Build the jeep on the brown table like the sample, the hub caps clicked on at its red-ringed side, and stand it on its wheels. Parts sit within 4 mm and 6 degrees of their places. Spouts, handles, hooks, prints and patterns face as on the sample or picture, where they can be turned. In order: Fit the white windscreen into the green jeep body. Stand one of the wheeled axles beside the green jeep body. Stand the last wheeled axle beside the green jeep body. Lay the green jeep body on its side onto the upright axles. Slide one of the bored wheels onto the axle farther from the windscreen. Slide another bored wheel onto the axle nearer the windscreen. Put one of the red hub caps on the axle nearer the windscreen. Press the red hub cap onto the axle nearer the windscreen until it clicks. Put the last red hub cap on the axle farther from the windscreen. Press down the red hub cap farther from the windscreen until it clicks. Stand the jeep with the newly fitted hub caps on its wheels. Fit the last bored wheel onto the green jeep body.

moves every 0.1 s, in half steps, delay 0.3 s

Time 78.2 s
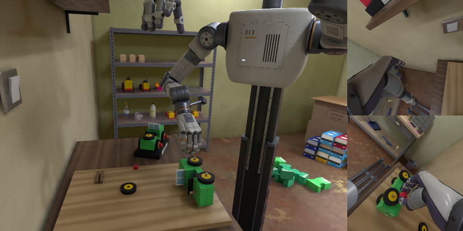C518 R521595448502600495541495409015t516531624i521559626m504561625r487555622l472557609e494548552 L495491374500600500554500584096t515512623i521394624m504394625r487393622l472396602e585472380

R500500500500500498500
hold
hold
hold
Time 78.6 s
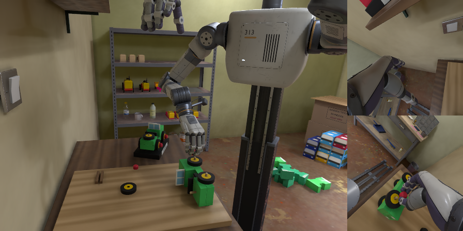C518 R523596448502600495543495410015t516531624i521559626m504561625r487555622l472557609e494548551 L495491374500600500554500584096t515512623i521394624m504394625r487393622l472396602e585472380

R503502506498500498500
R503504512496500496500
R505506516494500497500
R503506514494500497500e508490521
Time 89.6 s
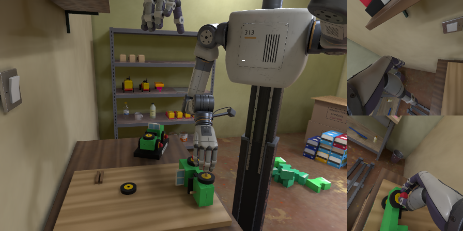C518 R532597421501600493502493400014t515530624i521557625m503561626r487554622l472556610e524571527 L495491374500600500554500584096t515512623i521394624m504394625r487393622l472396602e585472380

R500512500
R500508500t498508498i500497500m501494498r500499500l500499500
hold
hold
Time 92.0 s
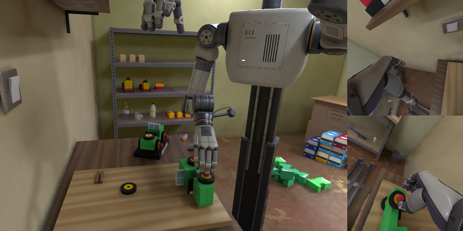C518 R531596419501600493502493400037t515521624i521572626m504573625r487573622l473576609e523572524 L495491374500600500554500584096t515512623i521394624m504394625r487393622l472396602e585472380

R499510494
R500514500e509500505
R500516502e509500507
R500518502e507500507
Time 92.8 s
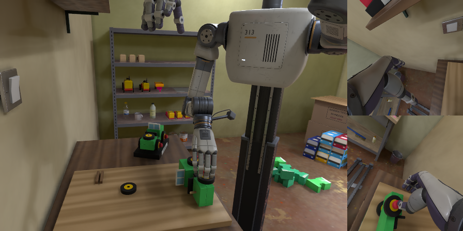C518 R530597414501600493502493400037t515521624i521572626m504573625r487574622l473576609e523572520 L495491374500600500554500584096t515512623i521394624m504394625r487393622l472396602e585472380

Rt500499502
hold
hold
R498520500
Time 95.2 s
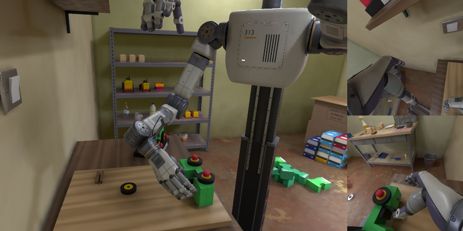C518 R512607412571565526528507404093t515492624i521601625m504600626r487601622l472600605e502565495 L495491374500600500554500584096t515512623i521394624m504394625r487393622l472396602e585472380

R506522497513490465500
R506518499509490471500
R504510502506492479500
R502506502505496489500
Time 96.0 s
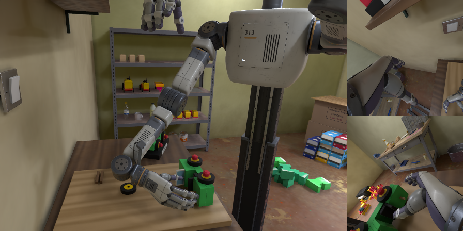C518 R513612412585533540541506409093t515492624i521601625m504600626r487601622l472600605e499553469 L495491374500600500554500584096t515512623i521394624m504394625r487393622l472396602e585472380

R504502504
R513506507
R523510512
R532512515
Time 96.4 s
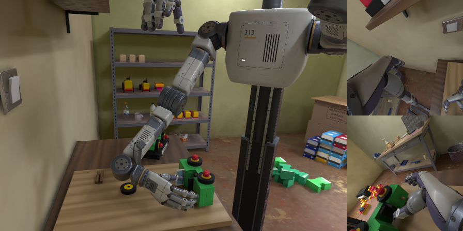C518 R513612412585533541541506409093t515492624i521601625m504600625r487601622l472600605e499554470 L495491374500600500554500584096t515512623i521394624m504394625r487393622l472396602e585472380

R536514517
R536514517t500507501i500494501m500496500r500495500l500496502
R527512514i500494501
R519508508t500506500i500495500m500495500r500495500l500496502
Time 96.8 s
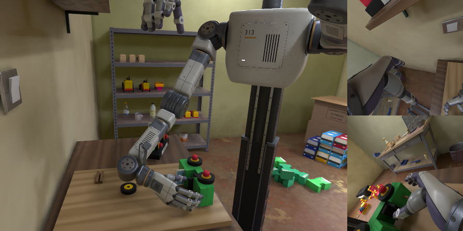C518 R519615415585533541541506409093t515492624i521601625m504600626r487601622l472600605e503559476 L495491374500600500554500584096t515512623i521394624m504394625r487393622l472396602e585472380

R508504503t500499500i500497500m500495500r500495500l501496502
Ri500497500m500495500r500495500l501496502
Ri500496500m500495500r500495500l500496502
Rm500495500r500495500l500496501
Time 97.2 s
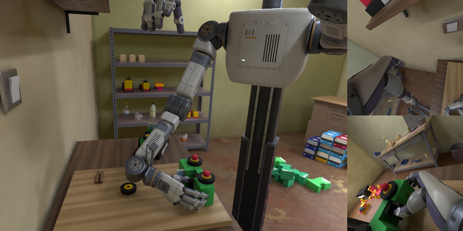C518 R523616417585533540541506409081t515498624i521594626m504595625r487595622l472595607e505562480 L495491374500600500554500584096t515512623i521394624m504394625r487393622l472396602e585472380

Rt500501500i500502500m500500499
Rt501518502i499495501m500497500r500498500l500501500
Rt501535500i499485500m500493499r500496500l500501500
Rt502545496i499478499m500488499r500493500
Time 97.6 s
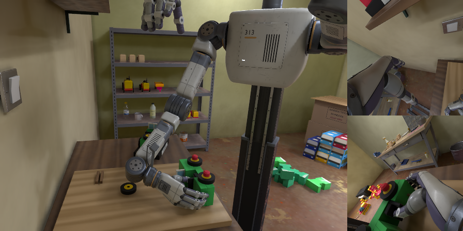C518 R523616417585533540541506409082t515495624i521592626m504591625r487590622l473589609e505562480 L495491374500600500554500584096t515512623i521394624m504394625r487393622l472396602e585472380

Rt502539496m500486499
Rt503538495i500476498m501484498r501491500l500498500
Ri500475498l500498500
hold
Rm500484498r500491500
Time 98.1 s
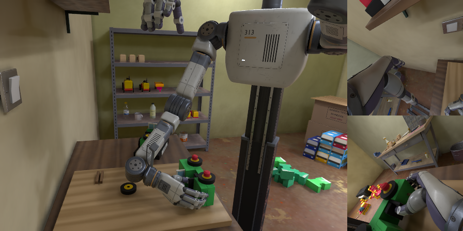C518 R523616417585533540541505409072t514504625i521591626m504592625r487591621l472590609e505562480 L494491374500600500554500584096t515512623i521394624m504394625r487393622l472396602e585472380

R502498500
R500490500
R500480500500502502500
R498468498499502508500
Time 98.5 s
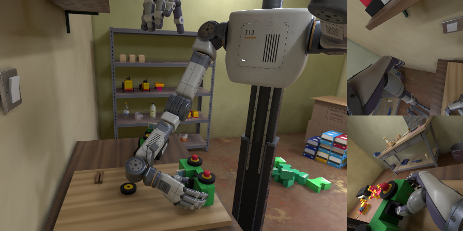C518 R523616417585534540541505409072t515504625i521591626m504591625r488591622l472588609e505562480 L495491374500600500554500584096t515512623i521394624m504394625r487393622l472396602e585472380

R496460500497500514500
R496458500494500525500t508538495e491512551
R498462500493500535500
R498466500491500539500t510538495i499478498
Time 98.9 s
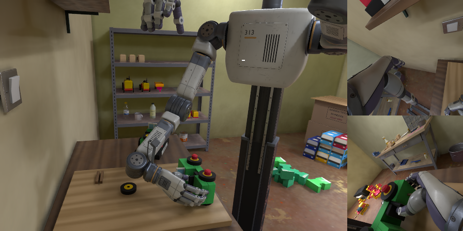C518 R523612417584539539540506409071t510504624i521590626m504591625r487591621l472588609e506565486 L494491374500600500554500584096t515512623i521394624m504394625r487393622l472396602e585472380

R498470498491500539500
R498476498491500539500t510538495
R498480498492500541500
R498482498492500541500
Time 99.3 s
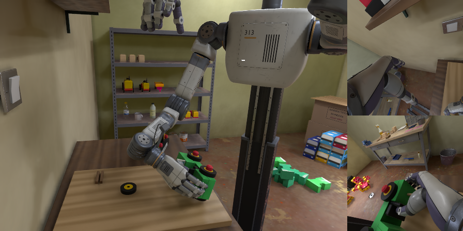C518 R521606417571561536538510408071t513505624i521590625m504591625r487591622l472588609e504566497 L494491374500600500554500584096t515512623i521394624m504394625r487393622l472396602e585472380

R498484500492500541500
R498486500491500539500
R500490500493500539500
R500494500494500541500t504537495i499476499
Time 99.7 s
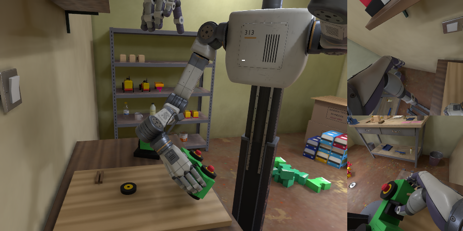C518 R520604416551581530535513407071t516505625i521591625m504591625r487590622l472588609e502566503 L494491374500600500554500584096t515512623i521394624m504394625r487393622l472396602e585472380

R500496498494500541500
R500498498492500541500
R500500500492500541500t502537495
R500504502492500541500
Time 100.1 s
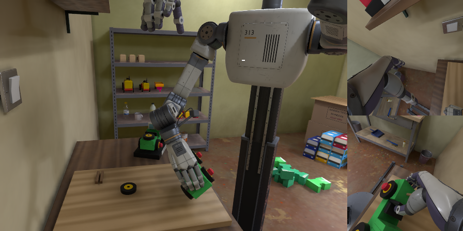C518 R519603416527593525530516406070t518505625i520591625m503591625r487590622l472588609e501566507 L494491374500600500554500584096t515512623i521394624m504394625r487393622l472396602e585472380

R500506500494500541500t500537495i500475499
R502508500493500539500
R502512500491498539500
R504518502492498541500t499537495e525510514
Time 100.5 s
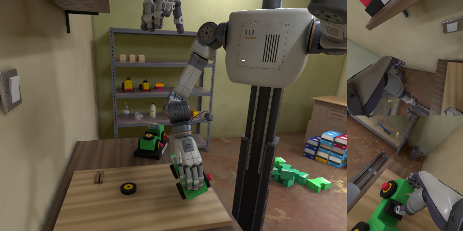C518 R518605416500598518525517405070t518505625i520591625m503590625r487589622l472588609e502566510 L494491374500600500554500584096t515512623i521394624m504394625r487393622l472396602e585472380

R502524500492500541500e529512513
R504528502495500533500t497536495r501492500
R502530500496500524500
R502528500
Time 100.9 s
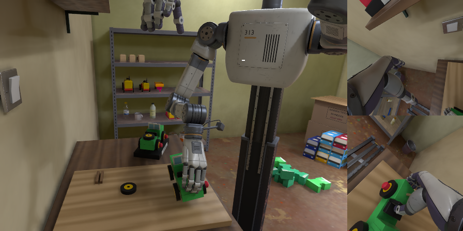C518 R517609415473596510521516404070t518505625i520591626m503590625r487589622l472588609e507568512 L494491374500600500554500584096t515512623i521394624m504394625r487393622l472396602e585472380

R500524500t495536495
R500514500
R500508500
hold
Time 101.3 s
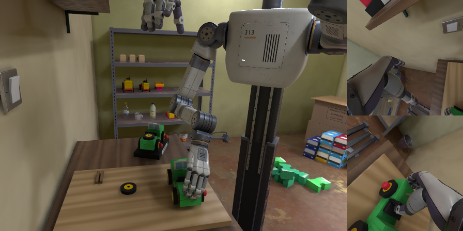C518 R517614415464593508519516403070t518505625i520591626m503590625r487588622l472588609e509569514 L494491374500600500554500584096t515512623i521394624m504394625r487393622l472396602e585472380

R500502502504500502500t495537495i501475498
hold
hold
hold
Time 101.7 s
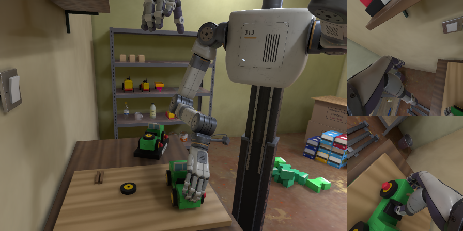C518 R517615415463593508519516403070t517505625i521591626m503590625r487589622l472588609e509569514 L495491374500600500554500584096t515512623i521394624m504394625r487393622l472396602e585472380

hold
R498504500500500500500t497524498i500484500m501490499r500495500
R498506500t499506500i500496500m500498500r500499500
Rt500499500i500502500m500502500r500502500l500502500
R500504500t500497500i500504500m500504500r500504500l500503499
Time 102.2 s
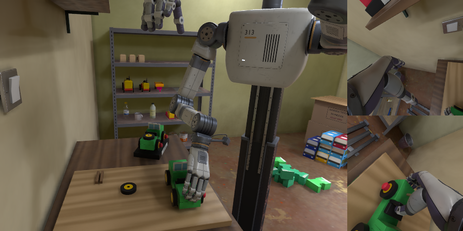C518 R517615415463592508519517403070t516505625i521590626m504590625r488589622l472588609e510569514 L495491374500600500554500584096t515512623i521394624m504394625r487393622l472396602e585472380

R500502500t500494500i500506500m500507500r500507500l500507498
R500498500t500490500i500510500m500510500r500511500l500511495
R498488498t499490499i500506500m500507500r500508500l500509496
R494476499500500498500t499495500
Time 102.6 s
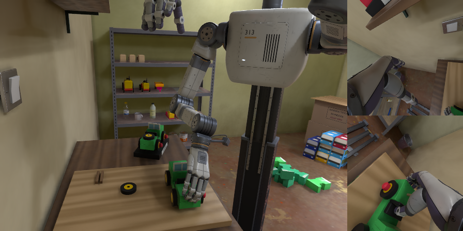C518 R517616415463592508519516403078t516501624i521594626m504593625r488592622l472590609e510569514 L495491374500600500554500584096t515512623i521394624m504394625r487393622l472396602e585472380

R476458496498504496500t499500500
R455446496497508494500t500507501i500494500m500495500r500495500l500495502
R428448499495516488500i500495500r500491500
R408464508493522485500t500505500i500496500m500495500r500496500
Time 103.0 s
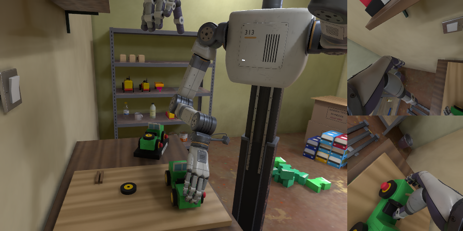C518 R516613415463593508519516403095t515491624i521601625m504601625r487601622l473598606e508569514 L495491374500600500554500584096t515512623i521394624m504394625r487393622l472396602e585472380

R393488520490524483500t500503500i500496500m500495500r500496500
R388510530490524483500t500503500m500495500l499503499
R387530540492524483500t500502500i500499500m501500500
R390540544492526483500t500509500i500497500m500498500
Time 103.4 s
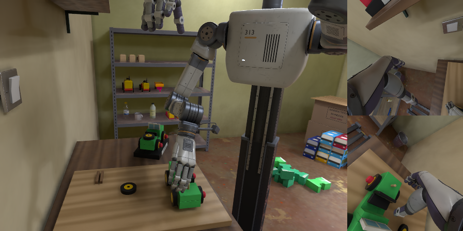C518 R504605415471595508510512401083t515498625i521596626m504596625r488594622l474590609e503566515 L495491374500600500554500584096t515512623i521394624m504394625r487393622l472396602e585472380

R396548548491526485500t500502500i500499500
R400550549491526485500t500507500i500496500m500496500
R410548548491524485500t500497500i500500499m500499500
R423540541491522485500
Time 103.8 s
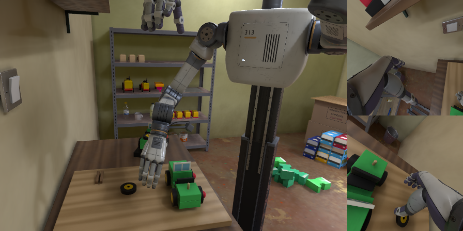C518 R480610423485599506493505400073t515504625i521592626m504593625r488592622l473592608e495560527 L495491374500600500554500584096t515512623i521394624m504394625r487393622l472396602e585472380

R446530529493518487500i500502500m500501500
R467520517495514490500
R485510507
hold
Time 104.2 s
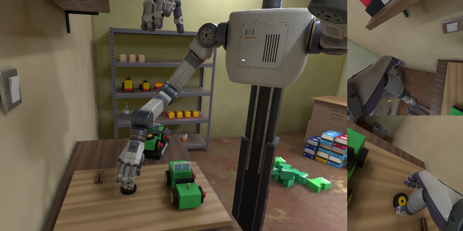C518 R465619431495600502479501402072t515504625i521591625m504591625r488592622l473592608e493558532 L495491374500600500554500584096t515512623i521394624m504394625r487393622l472396602e585472380

R500500500
hold
hold
hold
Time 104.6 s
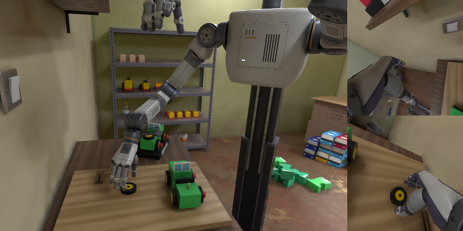C518 R461621433500600500473500404074t515502625i521592625m504591625r488592622l473592608e493557533 L495491374500600500554500584096t515512623i521394624m504394625r487393622l472396602e585472380

R502506500
R502512500
R500524500500502500500
R500530500t500504500i500494500m500494500r500495500l500494501
R500528500t500510500i500488500m500488500r500489500l500488501
R500520500i500488500m500488500r500489500
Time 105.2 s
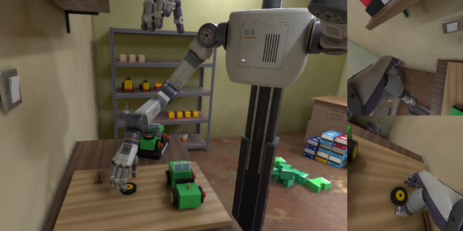C518 R461622433500600500473500404074t515502625i521592625m504591625r488592622l473592608e493557533 L495491374500600500554500584096t515512623i521394624m504394625r487393622l472396602e585472380

Rt500509500i500495500m500495500r500494500
Rt500497500r500494500l499499499
Rt500504500i500497500m500499500r500494500l500498500
Rt501511499i500493499m500496499
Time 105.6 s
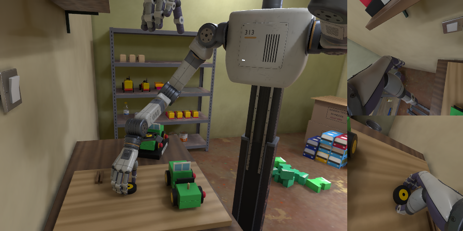C518 R461628433500600500472500404056t515510625i521581626m504580625r488582622l473580610e495559531 L495491374500600500554500584096t515512623i521394624m504394625r487393622l472396602e585472380

Rt501517498i500491499m500495499l500499500
hold
R504492498t500517498i499488499m500492499r500497500l500497500
R512480495
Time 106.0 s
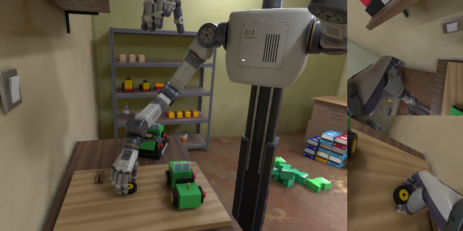C518 R461628433500600500472500404055t515510625i521580625m504580625r488576622l473578609e495559531 L495491374500600500554500584096t515512623i521394624m504394625r487393622l472396602e585472380

R527464489500506500500l500497500
R547452484500514500500
R568442474500524500500
R581436468500530500500
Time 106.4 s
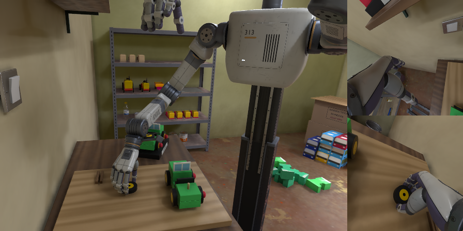C518 R462626433500600500472500404053t515512625i521580625m503579625r488573622l473576609e495559531 L494491374500600500554500584096t515512623i521394624m504394625r487393622l472396602e585472380

R589436466502534500500
R591438466502536500500
R595444465500538500500
R599450463500538500500
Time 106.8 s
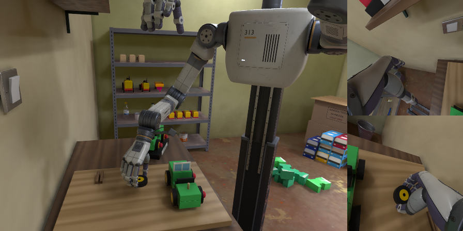C518 R474615428500600500459500409053t515511625i521580626m503579625r488573622l472574609e504564531 L494491374500600500554500584096t515512623i521394624m504394625r487393622l472396602e585472380

R601458463500536500500e567522442
R601468463500534500500e529512445
R593488467500536500500e510506451
R578504475502536500500e510504453
